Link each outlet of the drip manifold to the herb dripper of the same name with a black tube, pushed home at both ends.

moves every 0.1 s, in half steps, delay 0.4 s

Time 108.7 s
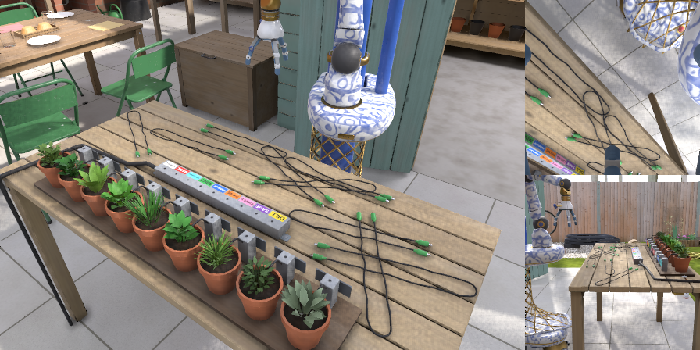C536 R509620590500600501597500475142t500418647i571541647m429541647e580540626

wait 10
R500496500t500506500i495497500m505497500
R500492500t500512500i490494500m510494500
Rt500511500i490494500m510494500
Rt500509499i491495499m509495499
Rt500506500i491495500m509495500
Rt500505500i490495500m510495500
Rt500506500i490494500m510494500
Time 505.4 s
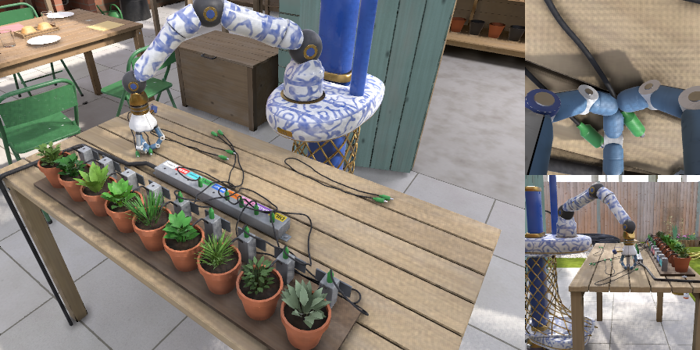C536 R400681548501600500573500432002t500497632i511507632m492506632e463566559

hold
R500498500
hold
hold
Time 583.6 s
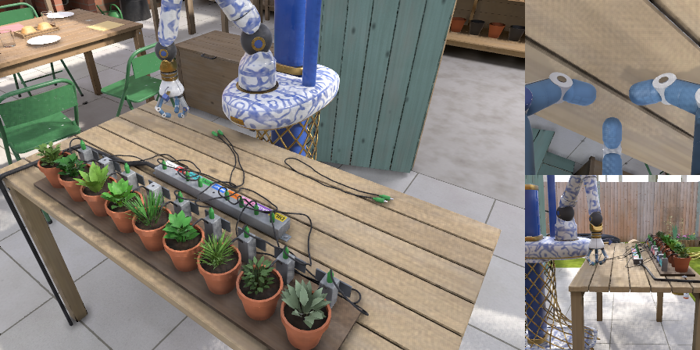C536 R418671590500600500415500553032t500476633i521512633m479512633e449532590

B495538500
B494543500
B493547499
B493548499
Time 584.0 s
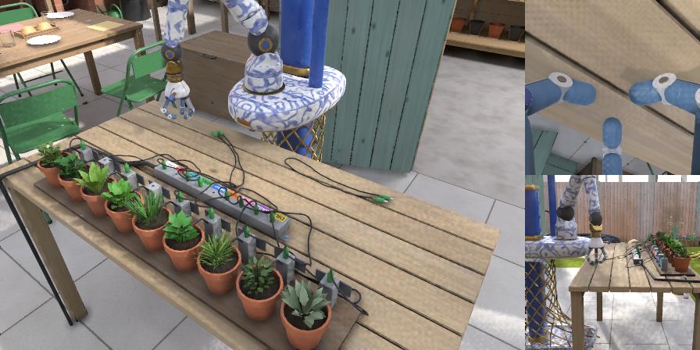C536 R426671586500600500415500553032t500476633i521512633m479512633e455532587

B493547500
B493545500
B494542500
B495537500
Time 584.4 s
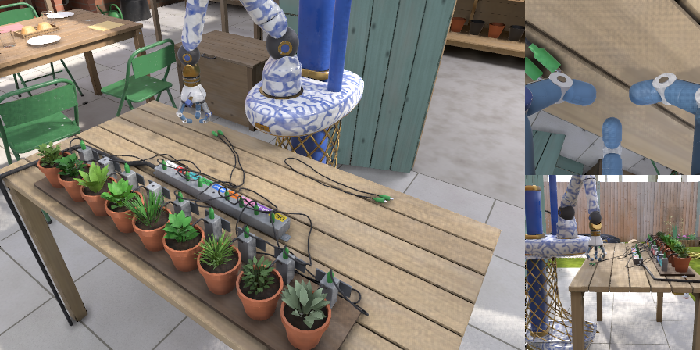C536 R442671577500600500415500553032t500476633i521512633m479512633e471532578

B496530500
B496522500
B498514500
hold
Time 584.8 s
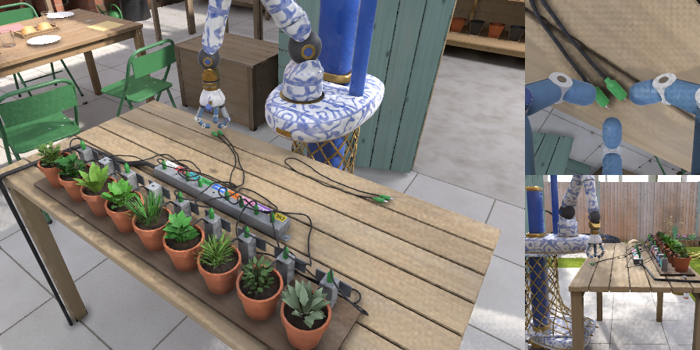C536 R460671567500600500415500553032t500476633i521512633m479512633e488532568

hold
hold
hold
hold
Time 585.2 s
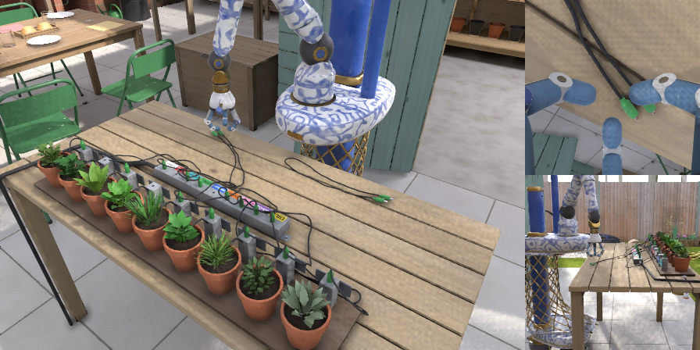C536 R467671563500600500415500553032t500476633i521512633m479512633e498532563

hold
R496506501
R493512500
R493514500
